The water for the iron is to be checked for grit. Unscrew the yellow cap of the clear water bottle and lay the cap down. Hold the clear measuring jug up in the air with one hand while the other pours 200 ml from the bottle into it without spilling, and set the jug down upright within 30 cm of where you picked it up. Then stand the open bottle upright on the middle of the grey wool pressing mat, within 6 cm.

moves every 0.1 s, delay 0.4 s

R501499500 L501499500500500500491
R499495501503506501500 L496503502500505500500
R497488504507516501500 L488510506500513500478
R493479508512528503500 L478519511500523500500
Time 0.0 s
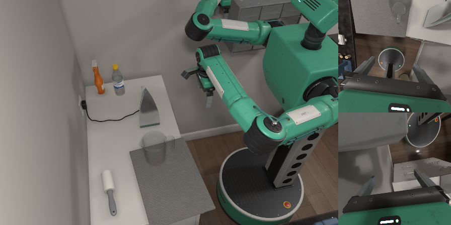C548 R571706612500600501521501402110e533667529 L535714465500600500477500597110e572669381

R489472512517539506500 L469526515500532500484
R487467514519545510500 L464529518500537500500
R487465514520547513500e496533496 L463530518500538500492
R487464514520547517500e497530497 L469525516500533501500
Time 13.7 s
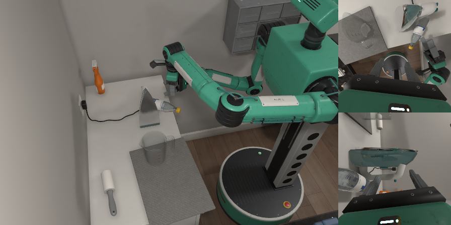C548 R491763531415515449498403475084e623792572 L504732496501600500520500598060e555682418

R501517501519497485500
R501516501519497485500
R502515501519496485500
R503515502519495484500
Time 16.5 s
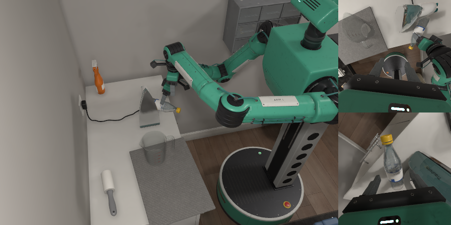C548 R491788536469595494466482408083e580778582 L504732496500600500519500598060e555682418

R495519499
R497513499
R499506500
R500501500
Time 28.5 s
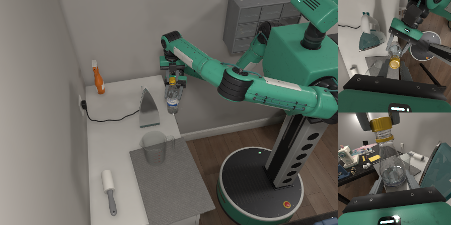C548 R503755504483526405402500518059e592786573 L502726507500600500600500508031e558664432

R501497497500501500500 L505518454501526500500
R500493495501504500500 L506525450500529500500
R499488493500507500500 L506525451500530500500
R499481490500512500500 L507524452500529500500
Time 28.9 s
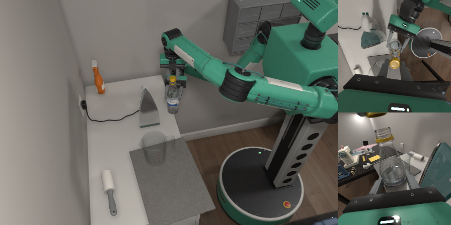C548 R503755504483526405402500518059e592786573 L503721500500600500600500493031e559662423

R498476487500517500500 L507525451500529500500
R495473485500519500500e500504475 L507525450500530500500
R493473485500519500500e497502470 L506526449500530500500
R490474487500518500500 L506527451500530501500
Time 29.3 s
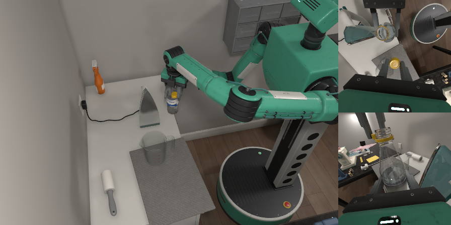C548 R502752502476527407403500525059e593787570 L505732480500600501588500452031e561668403

R490476489499517500500 L506528453500529500500
R492481492499513500500e495499470 L507530455500529500500
R495487495500509500500e497499472 L507532457500529500500
Re500499478 L507534458499529500500
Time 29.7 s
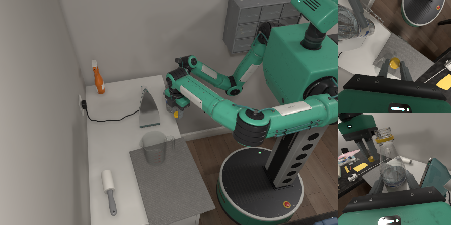C548 R499741496451527417414500551059e593788560 L508743458500600501559501419031e567676385

Re501500484 L507535458499529500500
L507535459500529500500
L507535460500529500500
L507535459499529500500
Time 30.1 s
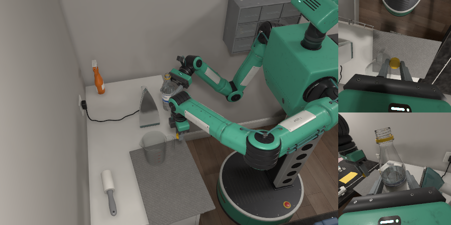C548 R496735493438527427424500565059e592788548 L511757439500600501520501402031e574684372

L507535459499529500500
L507535460500529500500e513515487
L507536461500528500500
L506536467500523500500
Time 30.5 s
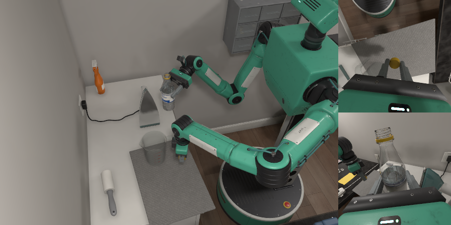C548 R496735492438527427424500565059e592788546 L514775419500600500471500404031e582692362

L505537475500518500500
R501498501 L503534486499511500500
L502530495499505500500
L501520500
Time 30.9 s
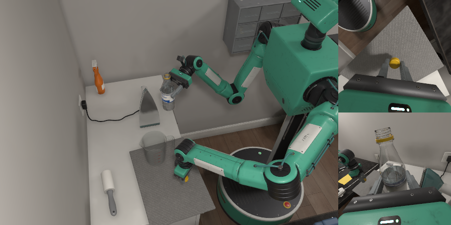C548 R496735492438527427424500565059e592788547 L517791402501600500437500423031e588699357

L501511501500500501520
L501504501
hold
hold
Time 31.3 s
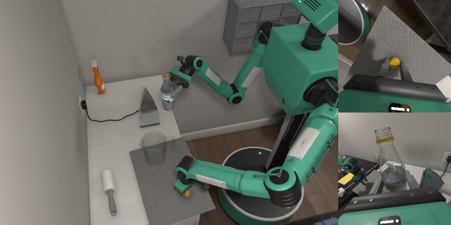C548 R495735492438527427424500565059e592788546 L517804398501600499429500430031e588706358

hold
hold
hold
hold
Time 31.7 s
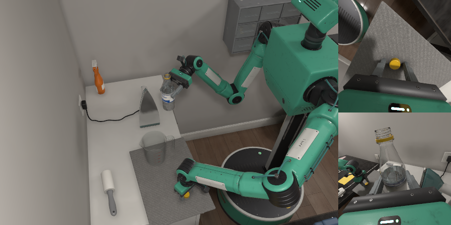C548 R496734492438527427424500565059e592788546 L517805398500600499429500430051e588707358

R502498502 L501498502
R502498503
L500498502
hold
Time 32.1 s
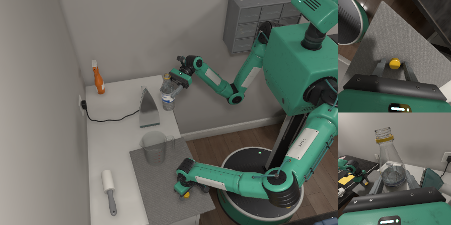C548 R496734492438527427424500565059e592788546 L517805398500600499429500430051e588707358

hold
L501489502500502500500
L501478505500504500500
L499467513500512500500
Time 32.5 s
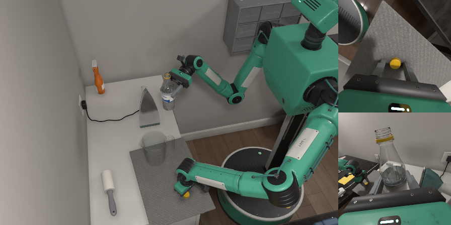C548 R496734493438527427424500565059e592788547 L517805399500600499429500430051e588707358

L498463522500522500500
L495461532500532500500e486481511
L494463538500538499503e482482516
L494463541500542500500e482484517
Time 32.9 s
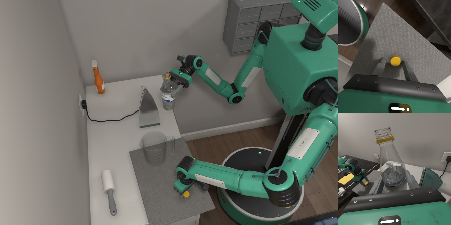C548 R496734493438527427424500565059e592788547 L517797401500600499423500436051e588703357

L494464541501543500500e483485518
L494469542501543500500
L492472544500543500500
L491479547500545500500
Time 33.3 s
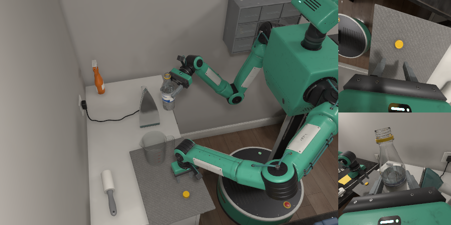C548 R496734493438527427424500565059e592788547 L514783414500600499403500476054e582695362

L489484549500546500500
L488488549500546500503
L489489547499544500500
L491491539500536500500
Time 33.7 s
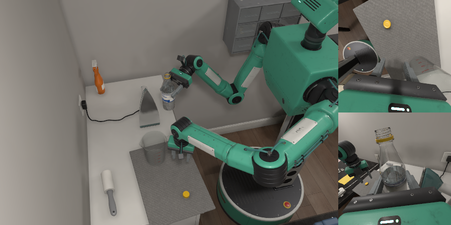C548 R496734493438527427424500565059e592788547 L510770434500600500412500547054e574690372

L494494528500526500500e488499524
L498497515500514501500
L500498505
hold
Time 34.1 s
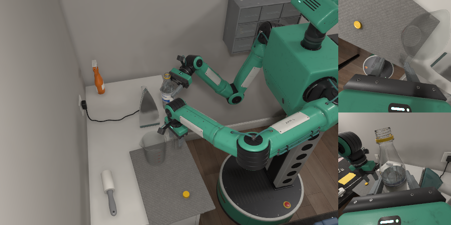C548 R496734493438527427424500565059e592788547 L505766452500600499452500588057e565690386

hold
hold
hold
L502499499
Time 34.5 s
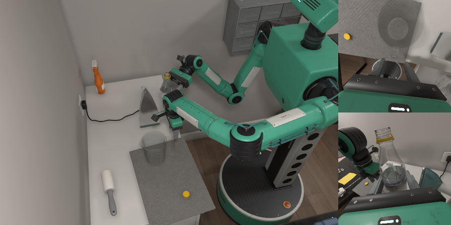C548 R496734493438527427424500565059e592788547 L503765458499600499468500595057e563690390

hold
hold
hold
L501506500
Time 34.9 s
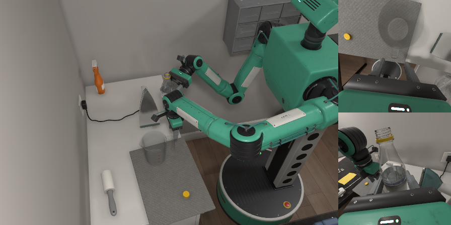C548 R496734493438527427424500565059e592788547 L503765458499600500468500595057e563690389

L500514499
L500523499
L500528499
L500530499
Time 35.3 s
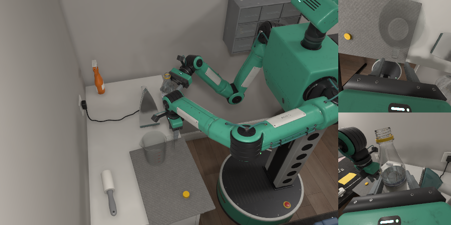C548 R496734493438527427424500565059e592788547 L503765457499600500468500595057e563690389

L499530499
L499524499
L501517499
L501508500
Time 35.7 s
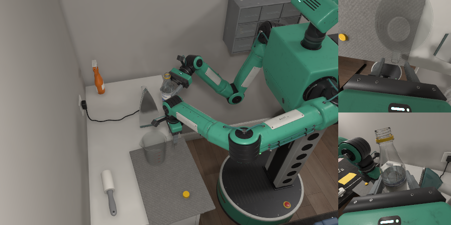C548 R496734493438527427424500565059e592788547 L503776457499600500468500595057e563697391

hold
L501499500
L501499500500501500492
hold
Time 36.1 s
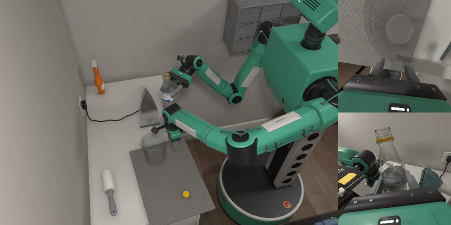C548 R496734493438527427424500565059e592788547 L502786456499600500468500595057e562702392

L501498500500500500500
L502498500500500500492
hold
L501499500500500500492
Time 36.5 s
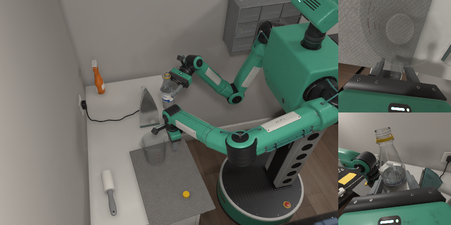C548 R496734493438527427424500565059e592788547 L502786456499600500469500595049e562702392

hold
L501499500500500500492
hold
L502499500500500500492
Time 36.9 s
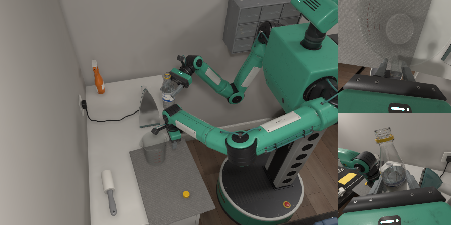C548 R496734493438527427424500565059e592788547 L502786456499600500469500595033e562702392

hold
L501499500500500500492
hold
hold
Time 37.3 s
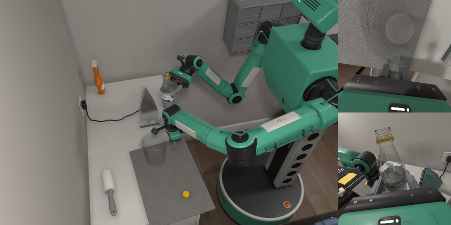C548 R496734493438527427424500565059e592788547 L502786456500600500469500595022e562702392

R500498492501500503500 L502490498
R499497483504499506500 L504480494500501500500
R498496470507498509500 L509475485500504501500
R497495459509498512500 L515477474500508501500
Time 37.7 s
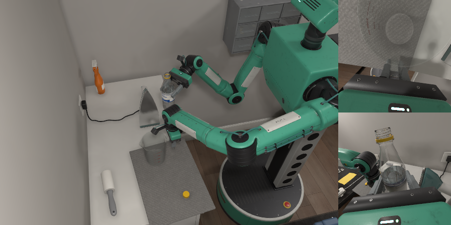C548 R496734493438527427424500565059e592788547 L502786456500600500469500595022e562702392

R496495451510497513500 L521481463500511500500
R495496450510497514500e488494486 L526488456500513500500e524488461
R493502453510497515500e489494491 L528491455500514500500
R490510456510497516500e491495493 L530491457500515500500
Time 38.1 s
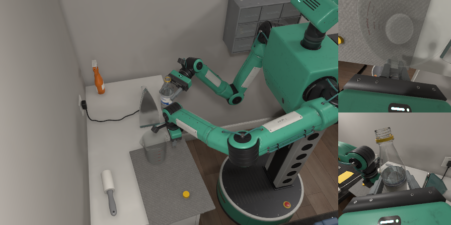C548 R494734484436526427423488563059e591787542 L504779452499600500473500596022e566696384

R487519461510497516500e492496497 L532489462500516500500
R484528464510497516500 L535488467499517500500
R483531468510497515500 L534488473499516500500
R483531470509497514500 L530490478500515500500
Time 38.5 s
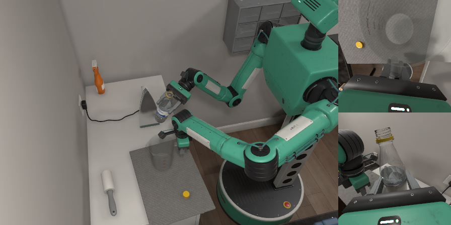C548 R491734463434523428426463556059e587784538 L515774434499600500492500600022e578692367

R486526476507497512500 L522493485500511500500
R490519483505498509500 L513495492499506500500
R495509493503499505500 L506496498
R499502500501500502500
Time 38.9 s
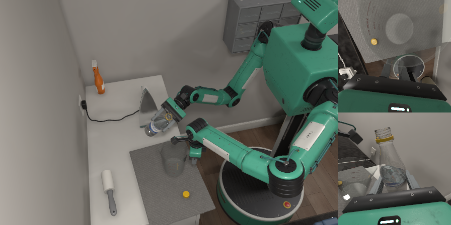C548 R484746447433518428435439546059e584783537 L529770421499600500516500599022e592689354

hold
hold
hold
hold
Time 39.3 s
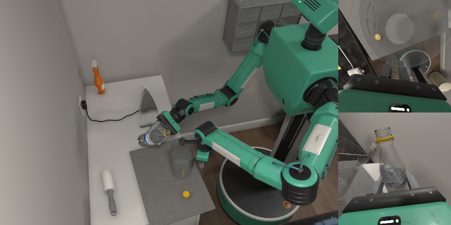C548 R480754441433515428441430540059e582782537 L534768417500600500524500597022e595688352

R501498501
R501498501500500501500 L500499503
hold
L501498502
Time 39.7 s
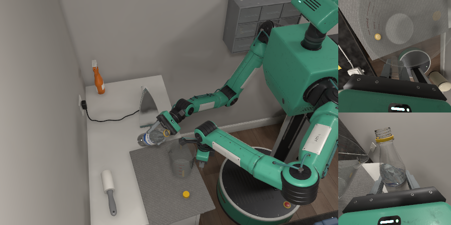C548 R480754441433515428441430540059e582782537 L534768417500600500524500597022e595688352

hold
L501498501501500501500
R501495502502500504500
R501490503506500511500e492497508
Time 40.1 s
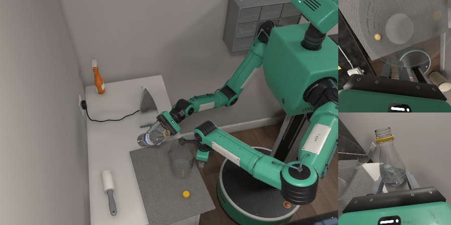C548 R480754441432515428442429540059e582782537 L534768418500600500524500597022e595688352

R501488503509500516500e490497511
R502489501510500517500e492497509
R504490500510500517500
R506490498510500517500
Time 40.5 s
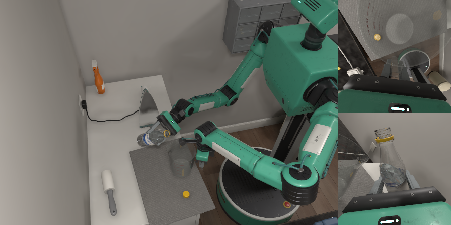C548 R480752441431513428447424537059e581782539 L534768417499600501524499597022e595688352

R506489498510500517500
R505487499510500517500
R503487500509500515500
R503488501508500514500
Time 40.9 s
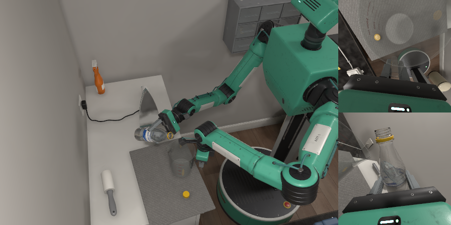C548 R481749441429506430468408525059e579781542 L534768418499600501524499597022e595688352

R502490501506500511500
R502492501504500508500
R501494501502500505500
R501495501501500503500
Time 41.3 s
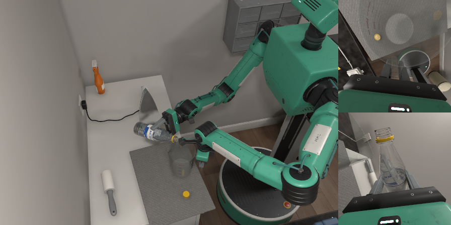C548 R482745440428500430487402513059e577780544 L534768417499600501524499597022e595688352

R501497501501500502500
R501497502501500502500
R501497502
R502497501501500502500
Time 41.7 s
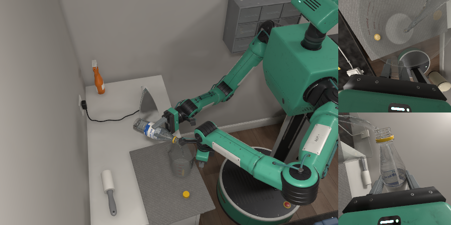C548 R482742440429496430498400508059e576780545 L534768417499600501524499597022e595688352

R502497501
R501497502501500502500
R501497502
R501497501
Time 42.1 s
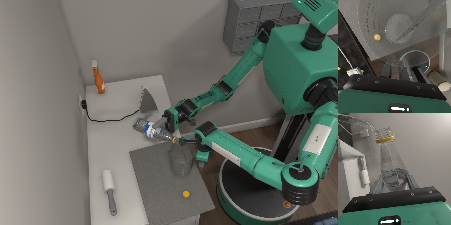C548 R482742440429496430500400506059e576780545 L534768417499600501524499597022e595688352

R501497501500500502500
R501497501501500502500
R501497502501500502500
hold
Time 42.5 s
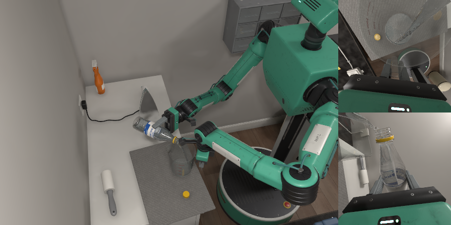C548 R482741440429495430502400505059e575780545 L534768417499600501524499597022e595688352

R502497502500500502500
R502497501501500502500
hold
R501497501501500501500
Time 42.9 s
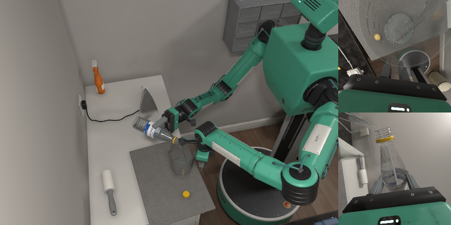C548 R482741440429494430504400504059e575779546 L534768417499600501524499597022e595688352

hold
R502497501500500502500
R502497501500500502500
R501497501501500502500
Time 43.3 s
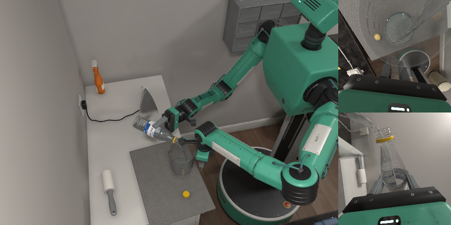C548 R482740440429494430506400503059e575779546 L534768417499600501524499597022e595688352

hold
hold
R502497501500500501500
R502497501501500502500
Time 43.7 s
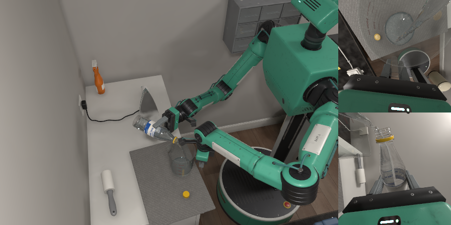C548 R483740439429493430508400502059e575779546 L534768417500600501524499597022e595688352

R502497501501500502500
R501497502501500502500e494497504
hold
R502497501500500502500
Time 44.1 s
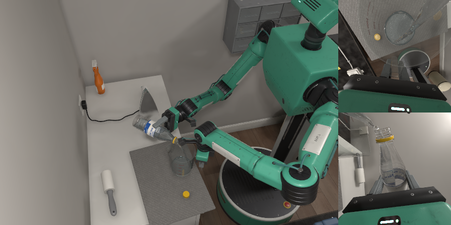C548 R483740439429493430509400501059e574779546 L534768417500600501524499597022e595688352

R501498501499500499500
R500503502496500494500
R500506503494500491500
R500508502494500490500
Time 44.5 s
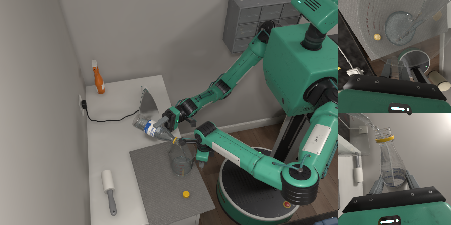C548 R483739439429492430511401500059e573779547 L534769417500600501524499597022e595689352

R501505501495500492500
R501502502
hold
hold
